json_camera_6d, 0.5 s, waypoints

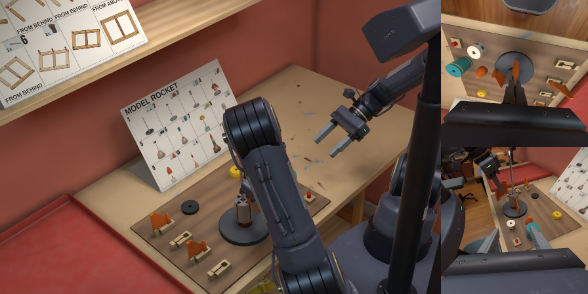R 305 -3 1557, -72 69 7, -43 -52 74, 66. L 95 145 1464, -8 61 79, -66 56 -50, 2. Base. Camera 1167, -8 -79 -61
{"right": {"position": [0.305, -0.003, 1.557], "rotation": [-0.548, -0.496, -0.673, -0.430, -0.522, 0.736], "gripper": 0.066}, "left": {"position": [0.095, 0.145, 1.464], "rotation": [0.745, 0.563, -0.357, -0.661, 0.556, -0.504], "gripper": 0.002}, "base": [0.000, 0.000, 0.000]}

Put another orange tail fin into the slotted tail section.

{"right": {"position": [0.305, -0.003, 1.558], "rotation": [-0.550, -0.493, -0.674, -0.434, -0.520, 0.735], "gripper": 0.066}, "left": {"position": [0.091, 0.140, 1.478], "rotation": [0.709, 0.588, -0.391, -0.703, 0.541, -0.461], "gripper": 0.000}, "base": [0.000, 0.000, 0.000]}
